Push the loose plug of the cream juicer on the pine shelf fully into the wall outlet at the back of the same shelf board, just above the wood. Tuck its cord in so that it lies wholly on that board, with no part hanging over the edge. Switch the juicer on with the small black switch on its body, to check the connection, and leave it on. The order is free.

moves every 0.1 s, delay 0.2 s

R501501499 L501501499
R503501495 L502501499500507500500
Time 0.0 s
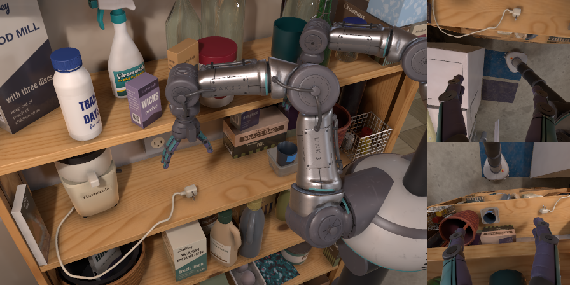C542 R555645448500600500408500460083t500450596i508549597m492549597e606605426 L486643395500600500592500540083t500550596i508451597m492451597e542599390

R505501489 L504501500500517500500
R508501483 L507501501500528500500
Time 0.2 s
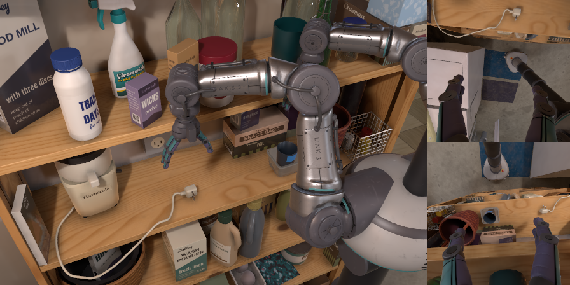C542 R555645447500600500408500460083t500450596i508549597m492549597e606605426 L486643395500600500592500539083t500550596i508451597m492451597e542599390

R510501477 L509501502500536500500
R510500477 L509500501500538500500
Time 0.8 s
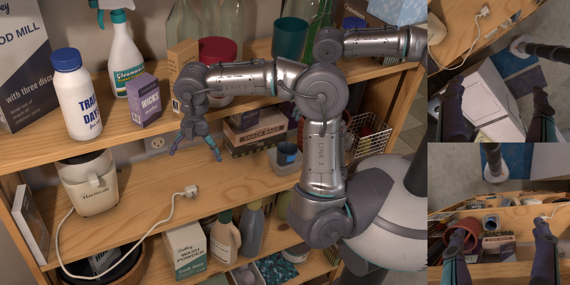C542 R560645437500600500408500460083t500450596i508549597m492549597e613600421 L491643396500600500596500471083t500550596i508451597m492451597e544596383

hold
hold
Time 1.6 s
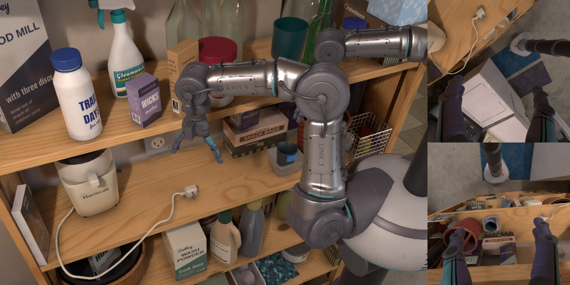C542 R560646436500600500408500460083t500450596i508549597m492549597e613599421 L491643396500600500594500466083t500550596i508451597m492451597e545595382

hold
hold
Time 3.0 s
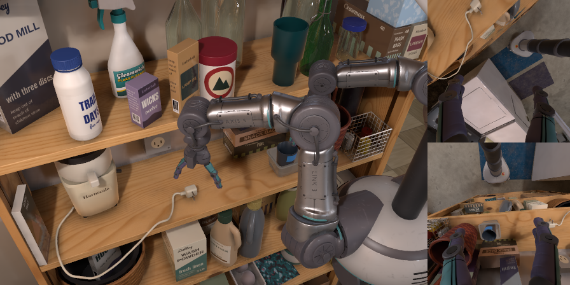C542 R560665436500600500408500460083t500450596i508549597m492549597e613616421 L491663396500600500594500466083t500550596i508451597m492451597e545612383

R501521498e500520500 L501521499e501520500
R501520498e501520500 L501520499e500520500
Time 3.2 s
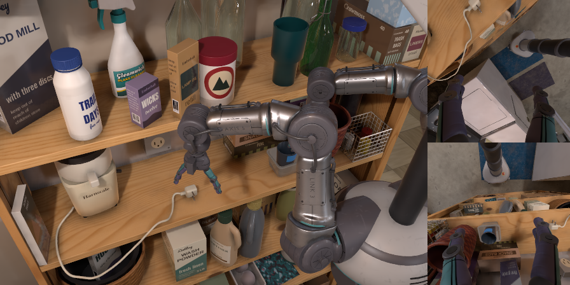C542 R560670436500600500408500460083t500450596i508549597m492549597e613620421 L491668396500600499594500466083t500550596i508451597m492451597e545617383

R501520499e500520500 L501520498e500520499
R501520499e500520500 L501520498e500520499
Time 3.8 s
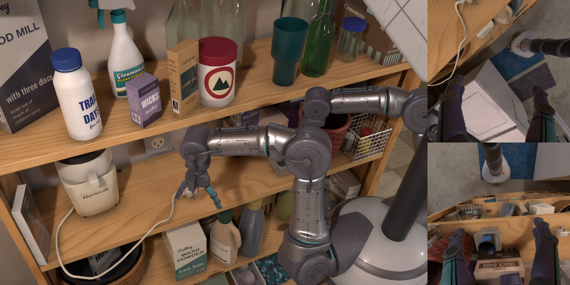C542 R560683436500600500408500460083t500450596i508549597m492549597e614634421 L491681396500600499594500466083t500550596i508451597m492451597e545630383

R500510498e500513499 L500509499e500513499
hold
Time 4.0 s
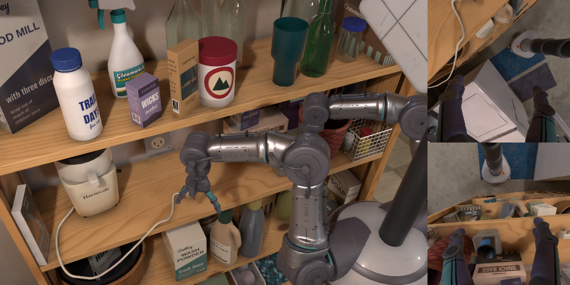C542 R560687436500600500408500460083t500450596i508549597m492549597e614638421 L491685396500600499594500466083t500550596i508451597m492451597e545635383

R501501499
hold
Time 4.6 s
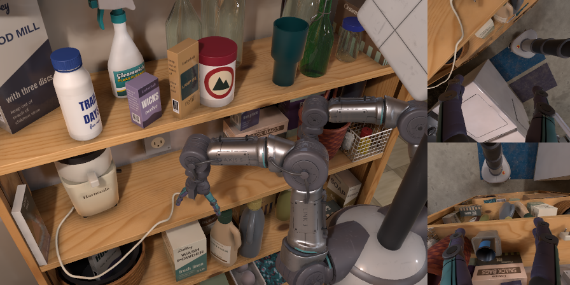C542 R560688436500600500408500460083t500450596i508549597m492549597e614642421 L491686396500600499594500466083t500550596i508451597m492451597e545638382

L500524509498526502500t500491500i500509500m500509500
L499533514496536502500t500490500i500510500m500510500
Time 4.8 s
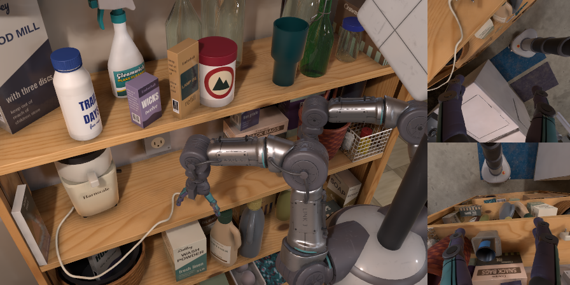C542 R560688436500600500408500460083t500450596i508549597m492549597e614642421 L491687397500600499592500461083t500548596i508453597m492453597e545638382

L498537517495542501500t500490501i500506501m500506501
L498537520495544501500t500504500i500499500m500499500
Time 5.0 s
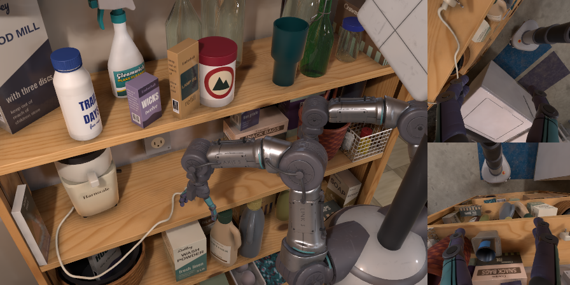C542 R560688436500600500408500460083t500450596i508549597m492549597e614642421 L491693399498600497581500441073t500542596i508458597m492458597e544638383

L498534523494545501500t500503500i500501500m500501500
L497529527493546500500t500500499i500503499m500503499
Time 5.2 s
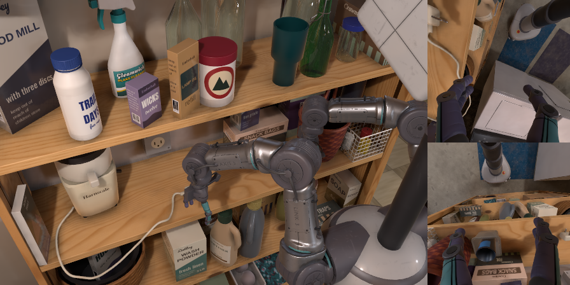C542 R560688436500600500408500460083t500450596i508549597m492549597e614642421 L490701404496600494557498418064t500537597i508462597m492462597e540639384

L497524531493546499500t500496499e484514518
L496518536493546499500t500495500i500500499m500501500
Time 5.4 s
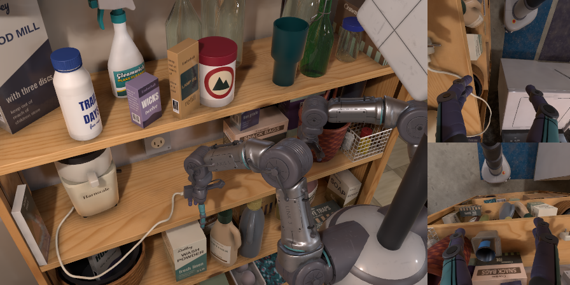C542 R560688436500600500408500460083t500450596i508549597m492549597e614642421 L489707408493599492534495406069t500541597i508461597m492461597e536641386

L495513540492545498500t500480499i500514500m500514500
L495511542491545498500t500501500i500501500m500501500
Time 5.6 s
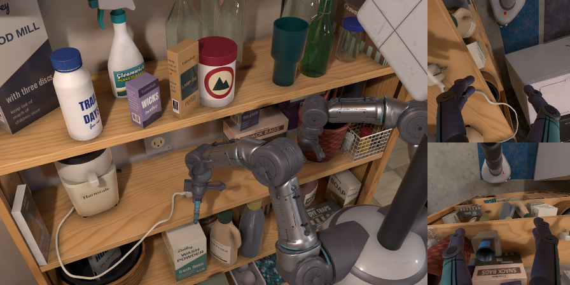C542 R560688436500600500408500460083t500450596i508549597m492549597e614642421 L488713417490599488491487401062t500538596i508464597m492464597e532644390

L495510542491544497500t500503500m500499500
L496509541490543497500i500494500m500494500
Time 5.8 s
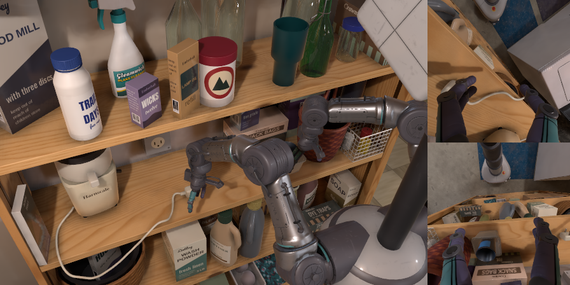C542 R560688436500600500408500460083t500450596i508549597m492549597e614642421 L487715424488598486466483408055t500533597i508466597m492467597e528648395

L496508538491538497500t500503499
L496507533494527498500
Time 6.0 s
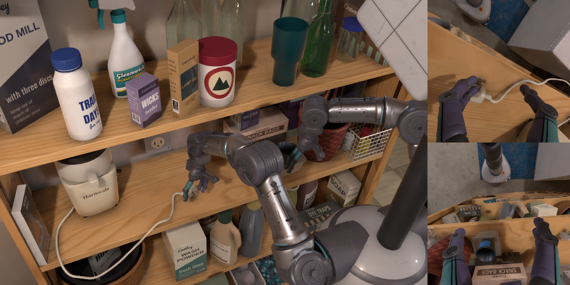C542 R560688436500600500408500460083t500450596i508549597m492549597e614642421 L486717433485598484437478426054t500533597i508468597m492468597e524655400

L497505523496517499500
L499502510
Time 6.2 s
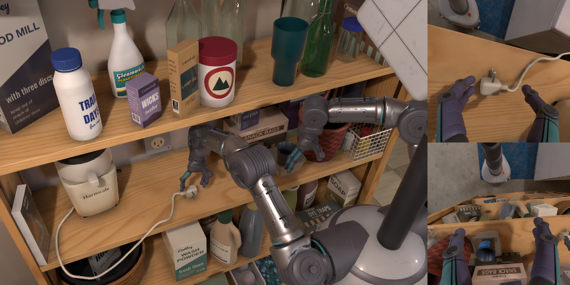C542 R560688436500600500408500460083t500450596i508549597m492549597e614642421 L484719444482597481415475454059t500536596i508465597m492465597e522663405

hold
L501500498501500500500
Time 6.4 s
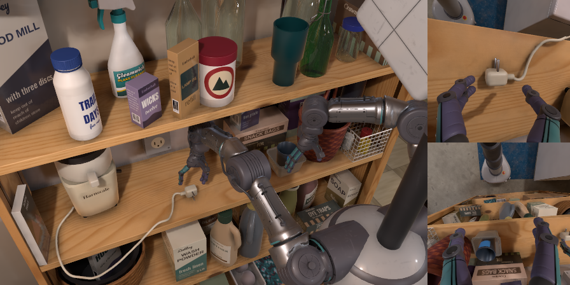C542 R560688436500600500408500460083t500450596i508549597m492549597e614642421 L483720448481596480410475464060t500536596i508465597m492465597e520670409

hold
hold
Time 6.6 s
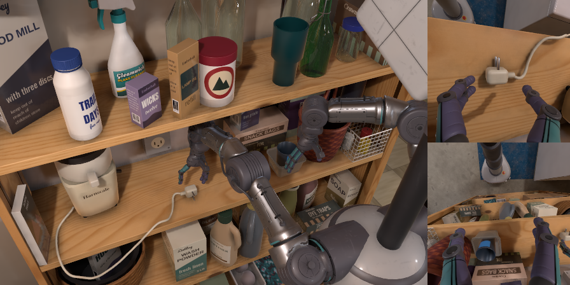C542 R560688436500600500408500460083t500450596i508549597m492549597e614641421 L483720448481596480410475464060t500536596i508465597m492465597e520671409

hold
hold
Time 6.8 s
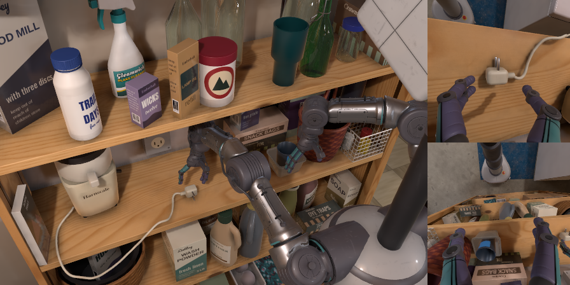C542 R560688436500600500408500460083t500450596i508549597m492549597e614642421 L483720448481596481410475464060t500536596i508465597m492465597e520671409

L501501499
hold
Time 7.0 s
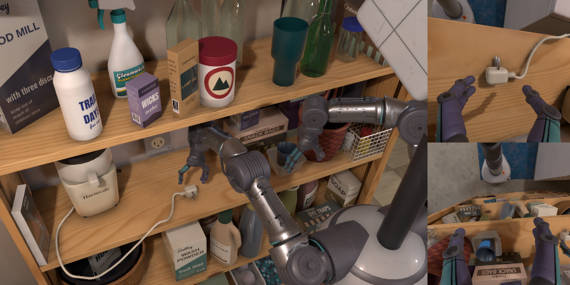C542 R560688436500600500408500460083t500450596i508549597m492549597e614642421 L483720448481596481410475464060t500536596i508465597m492465597e520671409

hold
hold
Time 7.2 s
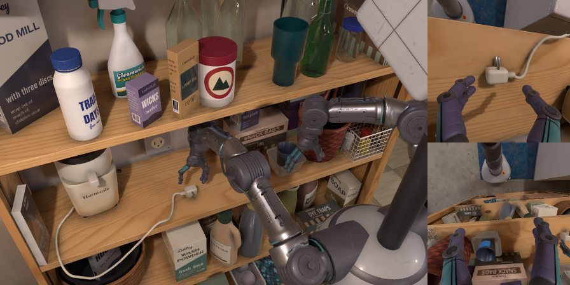C542 R560688436500600500408500460083t500450596i508549597m492549597e614642421 L483720448481596481410475464060t500536596i508465597m492465597e520671409

L499507497500499500500t500495501i500502500m500501500
L498512496t500492501i500504500m500504500
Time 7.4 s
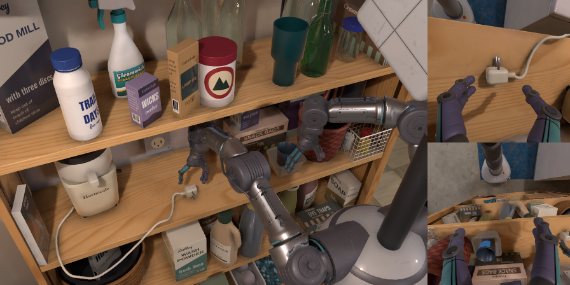C542 R560688436500600500408500460083t500450596i508549597m492549597e614642421 L483720448481596481410475464060t500536596i508465597m492465597e520671409

L498513495500499500500t500494500i500504500
L499512496t500498500i500505500m500504500
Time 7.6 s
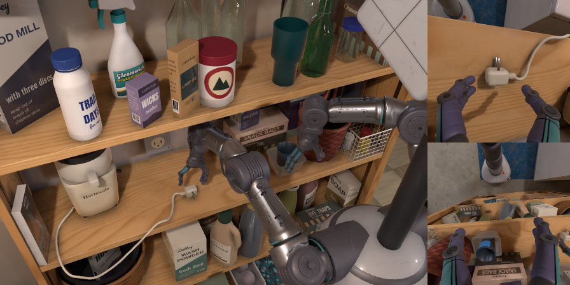C542 R560688436500600500408500460083t500450596i508549597m492549597e614642421 L483722448481596480411475463057t500534596i508466597m492465597e520671409

L499511496i500505500m500504500
L500510497i500505500m500504500
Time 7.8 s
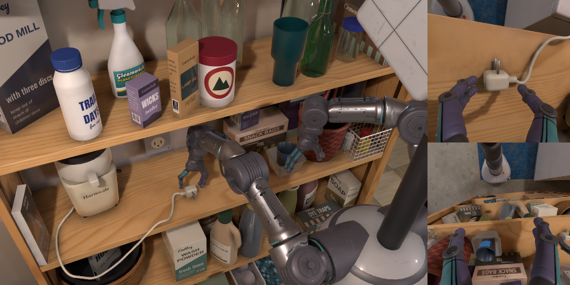C542 R560688436500600500408500460083t500450596i508549597m492549597e614642421 L482724447482596480411475462050t500530596i508468597m492468597e519672409

L500506498t500499500i500505500m500504500
Lt500497500i500505500m500504500
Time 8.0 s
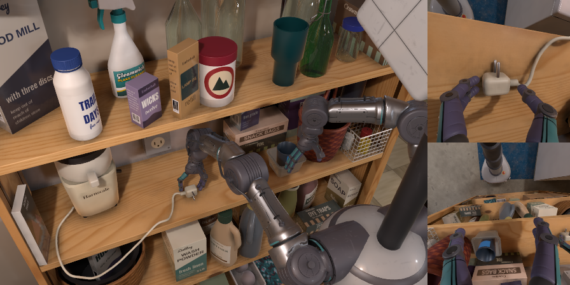C542 R560688436500600500408500460083t500450596i508549597m492549597e614642421 L482727447481596480411475462048t500530597i508471597m492470597e519672409

Li500505500m500505500
Lt500497500i500505500m500505500
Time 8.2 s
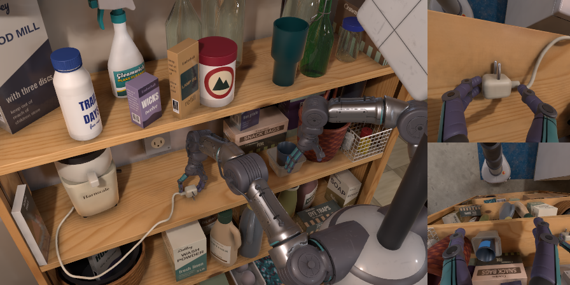C542 R560688436500600500408500460083t500450596i508549597m492549597e614642421 L482728447481596480411475462046t500530596i508474597m492473597e519673409

Lt500496500i500505500m500505500
Lt500496500i500505500m500505500
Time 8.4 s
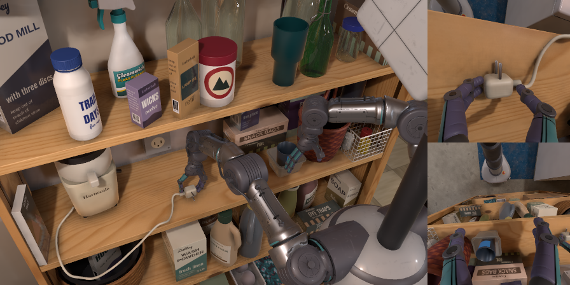C542 R560688436500600500408500460083t500450596i508549597m492549597e614642421 L482728447481596480411475462042t500528597i508476597m492474597e519673409

Lt500495500i500505500m500506500
Lt500500499i500501500m500506500
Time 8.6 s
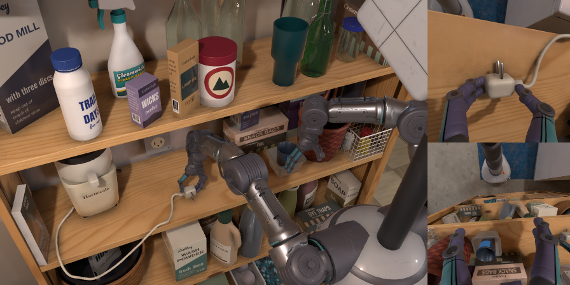C542 R560688436500600500408500460083t500450596i508549597m492549597e614642421 L482727447481596480411475462037t500526597i508478597m492478597e519673409

Lt500499500m500501500
Lt500499500m500499500
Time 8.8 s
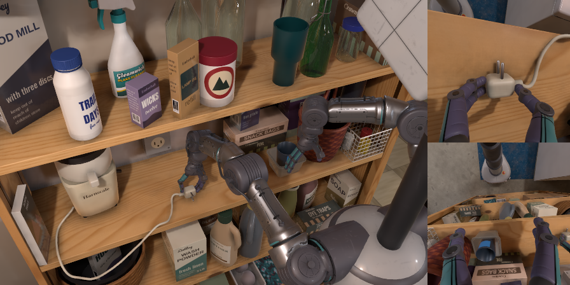C542 R560688436500600500408500460083t500450596i508549597m492549597e614642421 L482727447481596480411475462035t500526597i508479597m492480597e519673409

L500502499t500499500i500499500
L500503499500499500500t500501500i500499500m500498500
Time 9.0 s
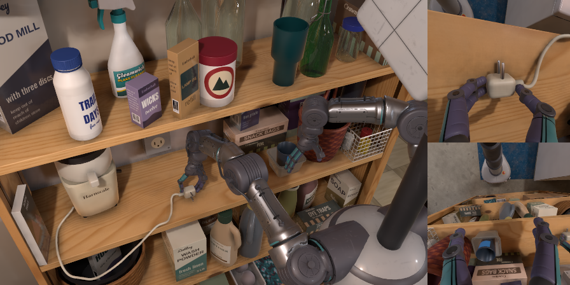C542 R560688436500600500408500460083t500450596i508549597m492549597e614642421 L482727447481596480411475462036t500527596i508479597m492480598e519673409

L500503499i500498500
Lm500498500
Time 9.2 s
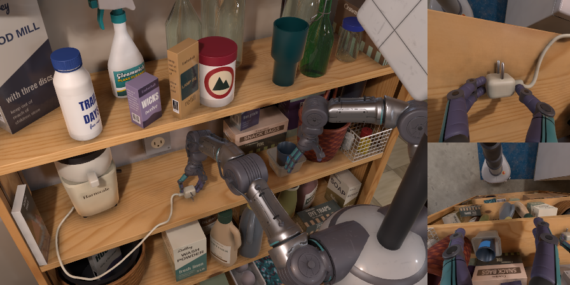C542 R560688436500600500408500460083t500450596i508549597m492549597e614642421 L482728447481596480411475462037t500527597i508479597m492479598e519673409

Lt500501500
hold
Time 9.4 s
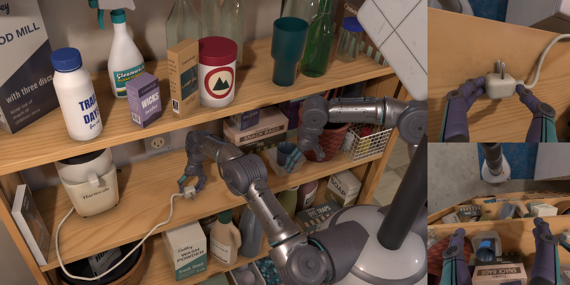C542 R560688436500600500408500460083t500450596i508549597m492549597e614642421 L482728447482596480411475462038t500527596i508478597m492478598e519674409

Lt500501500
Lt500498499i500503499m500503499
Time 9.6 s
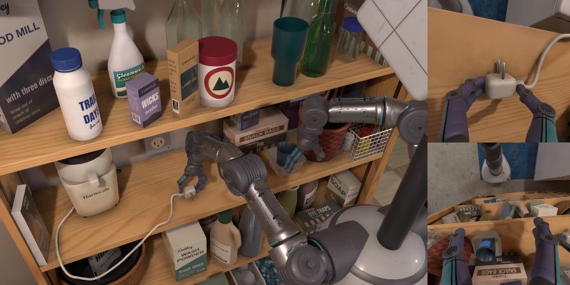C542 R560688436500600500408500460083t500450596i508549597m492549597e614642421 L482728447482596480411475462039t500528596i508477597m492477598e519674409

Lt500495499i500506499m500506499
Lt500495500
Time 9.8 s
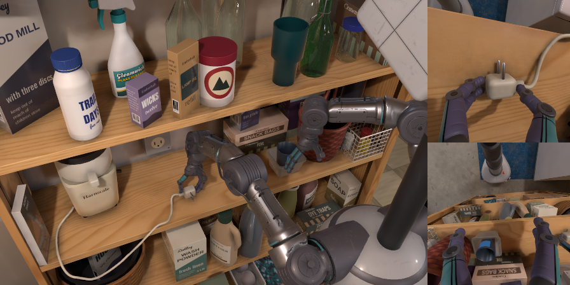C542 R560688436500600500408500460083t500450596i508549597m492549597e614642421 L482728447482596480411475462040t500528596i508477597m492477598e519674409

Lt500499500i500501500m500501500
Lt500494499i500503499m500504499
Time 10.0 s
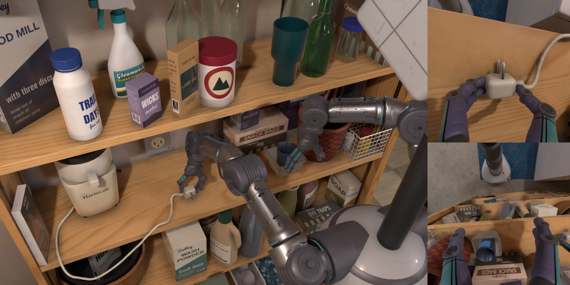C542 R560688436500600500408500460083t500450596i508549597m492549597e614642421 L482728447482596480411475462036t500526596i508479597m492479597e519674409

Lt500489498i500507498m500507498
Lt500486497i500510497m500510497
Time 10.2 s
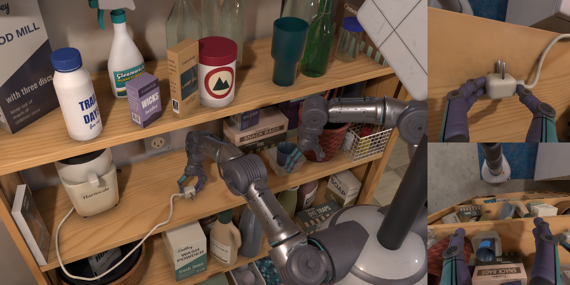C542 R560688436500600500408500460083t500450596i508549597m492549597e614642421 L482728447482596480411475462036t500527596i508479597m492479597e519674409

Li500510498
Lt500486497i500510498m500510498
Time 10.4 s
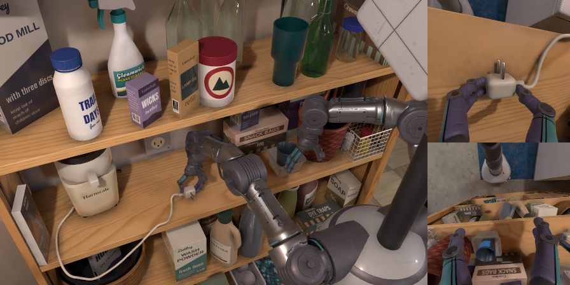C542 R560688436500600500408500460083t500450596i508549597m492549597e614642421 L482728447482596480411475462034t500525596i508480596m492480597e519674409

hold
hold
